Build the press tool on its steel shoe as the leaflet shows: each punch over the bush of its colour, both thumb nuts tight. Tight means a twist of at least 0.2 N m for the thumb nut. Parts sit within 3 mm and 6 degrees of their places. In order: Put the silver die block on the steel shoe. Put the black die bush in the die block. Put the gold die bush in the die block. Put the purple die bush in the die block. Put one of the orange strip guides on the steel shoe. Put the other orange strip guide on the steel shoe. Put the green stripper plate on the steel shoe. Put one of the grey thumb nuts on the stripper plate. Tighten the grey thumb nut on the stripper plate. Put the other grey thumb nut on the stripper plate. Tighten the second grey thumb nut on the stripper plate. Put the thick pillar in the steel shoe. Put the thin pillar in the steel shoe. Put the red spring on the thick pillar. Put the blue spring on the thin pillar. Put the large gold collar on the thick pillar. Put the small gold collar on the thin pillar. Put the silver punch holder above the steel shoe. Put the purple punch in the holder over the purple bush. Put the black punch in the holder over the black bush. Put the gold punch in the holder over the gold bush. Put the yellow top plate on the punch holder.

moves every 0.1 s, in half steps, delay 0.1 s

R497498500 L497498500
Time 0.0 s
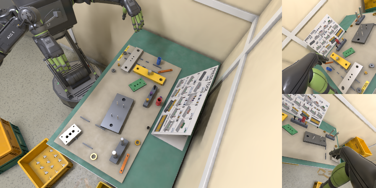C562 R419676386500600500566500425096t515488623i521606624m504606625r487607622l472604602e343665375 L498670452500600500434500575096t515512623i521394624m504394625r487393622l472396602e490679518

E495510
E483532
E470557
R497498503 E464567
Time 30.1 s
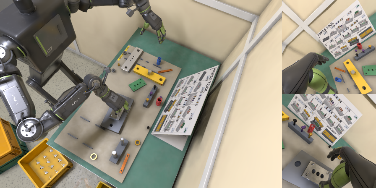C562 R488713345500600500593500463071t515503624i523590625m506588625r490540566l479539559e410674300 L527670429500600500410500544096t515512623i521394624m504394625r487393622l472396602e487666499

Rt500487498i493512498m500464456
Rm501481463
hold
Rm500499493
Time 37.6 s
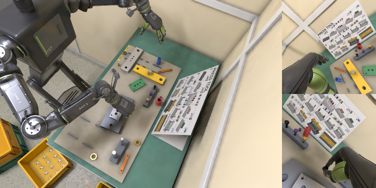C562 R498716340501600499594499467001t515536625i516558626m507545563r490543556l478542551e414673302 L527670429500600500410500544096t515512623i521394624m504394625r487393622l472396602e487666499

R444514523
R456524519
R469528513t502511496i501490496
R479524508t502508498i500493498
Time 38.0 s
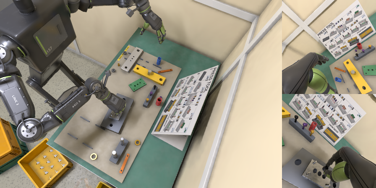C562 R488720345500600500594500466000t515536625i517558626m507545563r490543556l478542551e408676300 L527670429500600500410500544096t515512623i521394624m504394625r487393622l472396602e487666499

R490510503m500500501r500500501l500500501
hold
Rt501507498r500499502
hold
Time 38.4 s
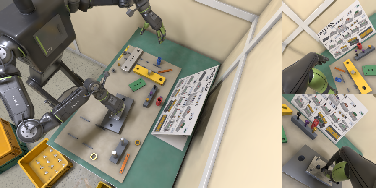C562 R486722346500600500594500466001t515536625i516559626m507545564r490543557l478542552e407678300 L527671429500600500410500544096t515512623i521394624m504394625r487393622l472396602e487666499

R497500499
R496504497
R494508496
R494508496
R496506497
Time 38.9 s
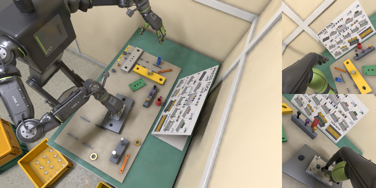C562 R486723345500600500594500466001t515535625i516559626m507545564r490542558l478542552e406679300 L527671429500600500410500544096t515512623i521394624m504394625r487393622l472396602e487666499

hold
hold
hold
R496498502
R496500502
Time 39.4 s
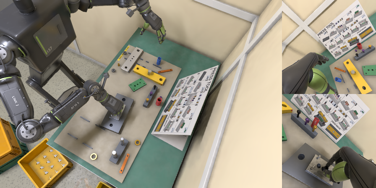C562 R485724345500600500594500466001t515535625i516559626m507545564r490542558l478542552e406679300 L527671429500600500410500544096t515512623i521394624m504394625r487393622l472396602e487666499

hold
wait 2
R498500501
R498502501
R498504501
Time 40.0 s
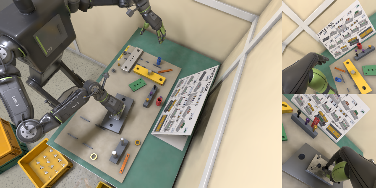C562 R485725345500600500594500466001t515535625i516559626m507545564r490542558l478542552e406679300 L527670429500600500410500544096t515512623i521394624m504394625r487393622l472396602e487666499

R498504501
R497504499
R497506499
hold
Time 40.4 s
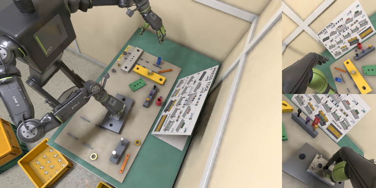C562 R486726346500600500594500466001t515536625i516559626m507545564r490542558l478542552e406680300 L527671429500600500410500544096t515512623i521394624m504394625r487393622l472396602e487666499

hold
Rt500506498i501493498m500500501
Rt500502499i500498499
R496498502t500499500i500501500m500500499
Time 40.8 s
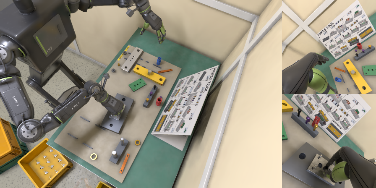C562 R486727346500600500594500466001t515535625i516559626m507545564r490542558l478542552e406680301 L527670429500600500410500544096t515512623i521394624m504394625r487393622l472396602e487666499

Rt500497500i499503500m500500499
Rt500495500i499505500
Rt500491500i499509500m500501503r500498503l500500501
Rt500494500i499509499m500500505r500499505l501497503
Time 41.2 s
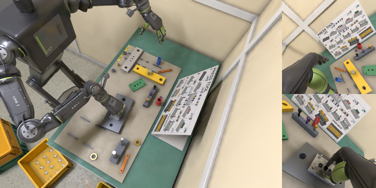C562 R485727346500600500594500466006t515532625i515562626m507545564r490542558l478542552e406680301 L527671429500600500410500544096t515512623i521394624m504394625r487393622l472396602e487666499

Ri500507499l501499503
Ri500502500m500497505r500500504
Ri500498500m500498504r500500502l500500502
Rm499499504r500500502
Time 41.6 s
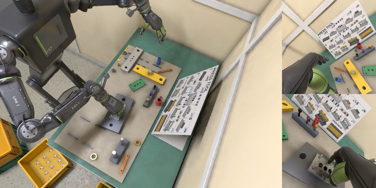C562 R485727346500600500594500466016t515526625i515571625m507544569r490541563l479540555e406680301 L527671429500600500410500544096t515512623i521394624m504394625r487393622l472396602e487666499

Rr500500502l500500502
Ri500498500l500500502
Rm500501501
Rm500501501l500500501
Rm500501501l501499502
hold
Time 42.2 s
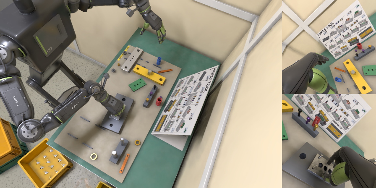C562 R485727346500600500594500466014t515526625i515568625m506543574r490541566l478539559e406680301 L527671429500600500410500544096t515512623i521394624m504394625r487393622l472396602e487666499

R497494499
R497484499e504486496
R498474496
R496470497
R496472497
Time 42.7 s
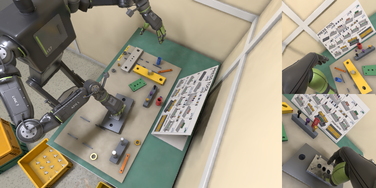C562 R485724346500600500594500466015t515526625i515567625m506543574r490541566l479539560e406678300 L527670429500600500410500544096t515512623i521394624m504394625r487393622l472396602e487666499

R497482499
hold
hold
hold
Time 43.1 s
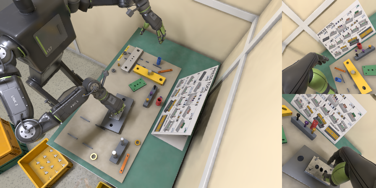C562 R485720345500600500594500466015t515526625i515567625m506543574r490541566l479539560e407677299 L527671429500600500410500544096t515512623i521394624m504394625r487393622l472396602e487666499

Lm500501500
Li498500500m500515500r500508501l500501501
Li496500500m500547485r500538496l502520507
Li495500500m501554465r502562471l505552498
Lm502539454r503552451l507561471
Li498500500m502516466r503524453l505539452
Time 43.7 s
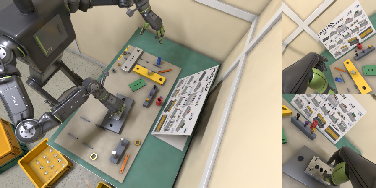C562 R485720345500600500594500466015t515526625i515567625m506543574r490541566l479539560e407677299 L527671429500600500410500544079t515512623i517394624m504441609r487436614l474423609e487666499

Lr501504474l502512465
Ll500499484
Ll501500497
R495492498 L494498501500504500500t500489501i500511501l500499497
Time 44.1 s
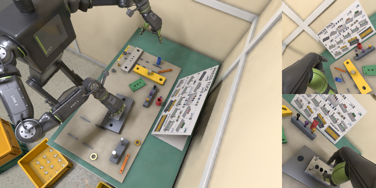C562 R485720345500600500594500466015t515526625i515567625m506543574r490541566l479539560e407677299 L527670429500600500410500544071t515512623i515395624m506457575r490460567l479462563e487666499

R493480495 L484500503500510500500i500511502
R488468490 L473502504500520500500t500486501i500514501
R484460486 L464506504500528500500t500488500i500512500
R481462480 L458512505500532500500t500487500i500511500
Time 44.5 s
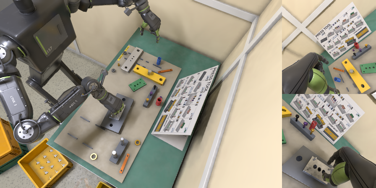C562 R484716344500600500594500466015t515526625i515567625m506543574r490541566l479539560e406675298 L525671430500600500414500551053t515500624i515407626m506457575r490460567l478461560e486666502

R479468475 L457518508500532500500t500488500i500511500
R478474473 L458524505500534500500t500489500i500512500
R479478470 L458530505500534500500t500490500i500512500
R477480467500502500500 L460534504500534500500t500491500i500506500
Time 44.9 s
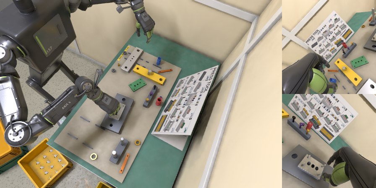C562 R480710339500600500594500466015t515526625i515567625m506543574r490541566l479539560e401671295 L516675431500600500430500571030t515485625i515423626m506457575r490460567l478461560e480668509

R474480466 L462536503500534500500t500499500
R473480464 L461538502498532501500t501491498i501513497m500500498r500499498l501500499
R472480460 L458540501498532501500t500497500i500503500m500500499r500499500l501500500
R471482459e455476482 L458544501501534502500t501489498i501510498m500500499r500500499l500500499
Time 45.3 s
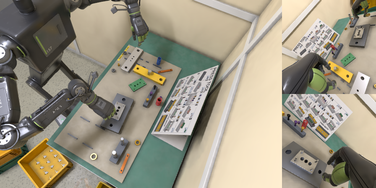C562 R475705332500600500594500465015t515526625i515567625m506543574r490541566l479539560e394668291 L508684432500600500450501587017t515477624i516432625m506457574r490460566l479461559e473668517

R471484459 L461548502500534500500t499501501i499496501m500500501r500500501l500500501
R472486456 L462550503500532500500
R470488452 L460552504500532500500i499494501
R468490449500502500500 L460552504500534500500
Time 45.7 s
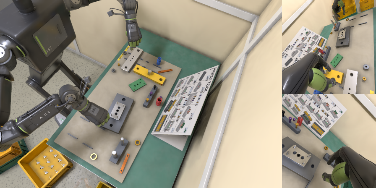C562 R469702323500600500594500465015t515526625i515567625m506543574r490541566l479539560e383664287 L499695432500600500473500596012t515473624i515434625m507457574r490460566l479461560e467668522

R467492447 L460550504500534500500
R465492443 L461554502500532500500
R465492442 L462564499500532500500
R463492438 L461572497500532500500
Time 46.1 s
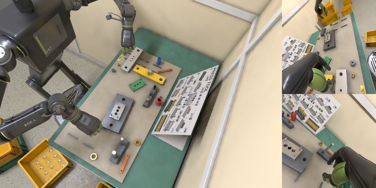C562 R462701311500600500593500464015t515526625i515567625m506543574r490541566l479539560e370660285 L491707433500600500499500600015t515475625i515432625m507457574r490460566l479461560e463668525

R461494434 L462580496500532500500
R465494442 L467574496500528500500
R473494455500502500500 L472558498500522500500
R482496473 L482536500500514500500
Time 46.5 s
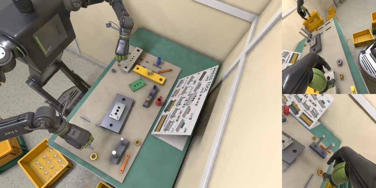C562 R455699297500600500593500464015t515526625i515567625m506543574r490541566l479539560e357656286 L483723432500600500522500598015t515475625i515432625m507457574r490460566l479461560e462676523

L491516500
hold
hold
R498498501 L499496503
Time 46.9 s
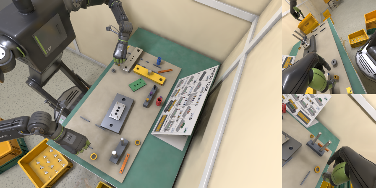C562 R453699293500600500593500464015t515526625i515567625m506543574r490541566l479539560e355655286 L481729431500600500528500596015t515475625i515432625m507457574r490460566l479461560e461679522

L500502504
L501512506
L499520507
L497522504
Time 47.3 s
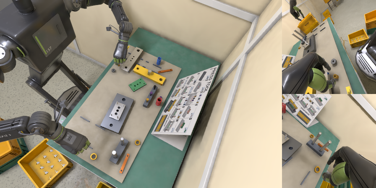C562 R453699293500600500593500464015t515526625i515567625m506543574r490541566l479539560e355655286 L481730432500600500528500596015t515475625i515432625m507457574r490460566l479461560e461678523

L498522501
L499522503
L499516503
L498506501
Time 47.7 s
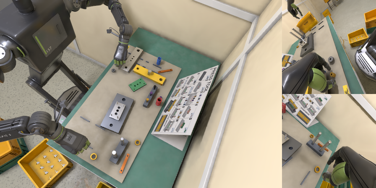C562 R453699293500600500593500464015t515526625i515567625m506543574r490541566l479539560e355655286 L481735432500600500528500596015t515475625i515432625m507457574r490460566l479461560e460680522

hold
hold
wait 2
L499496503
hold
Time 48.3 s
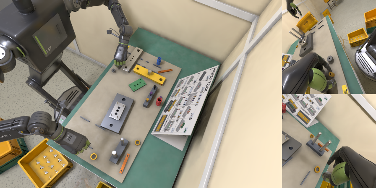C562 R453699293500600500593500464015t515526625i515567625m506543574r490541566l479539560e355655286 L481736432500600500528500596015t515475625i515432625m507457574r490460566l479461560e459681522

hold
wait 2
L496500500
hold
hold
